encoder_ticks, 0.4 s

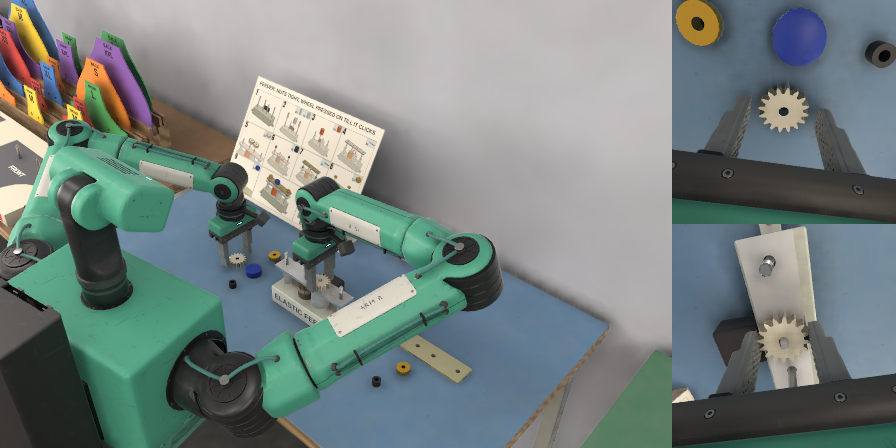R joints 115 36 -105 117 -72 81 -3, 479 -116 962, 0 0 -100, -99 17 0, 43. L joints 100 42 -103 113 95 -82 -30, 524 163 874, 0 0 -100, -99 17 0, 57. Torso joints 525. Base. Camera -426 -755 1924, 67 44 -59, 55 -83 0
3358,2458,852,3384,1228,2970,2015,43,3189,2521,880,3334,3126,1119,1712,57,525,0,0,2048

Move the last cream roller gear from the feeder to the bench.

3391,2465,881,3369,1272,3009,1999,37,3268,2498,930,3316,3222,1049,1717,57,525,0,0,2048
